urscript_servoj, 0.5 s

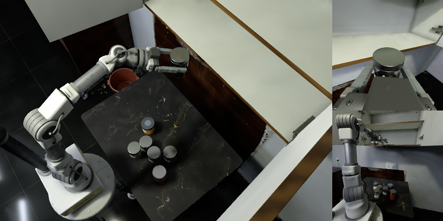R joints -33 5 -22 87 -62 43 71, 615 -28 659, 83 -47 -32, -49 -87 0, 70. Torso joints 338. Camera 199 -512 1494, 26 37 -89, 80 -60 -2
servoj([-0.5679, 0.0866, -0.3861, 1.5115, -1.0783, 0.7472, 1.2392])
rq_move(30)
set_torso([0.338])

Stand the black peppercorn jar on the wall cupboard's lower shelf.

servoj([-0.2984, 0.1631, -0.3699, 1.2145, -0.3451, 0.5645, 0.4161])
rq_move(62)
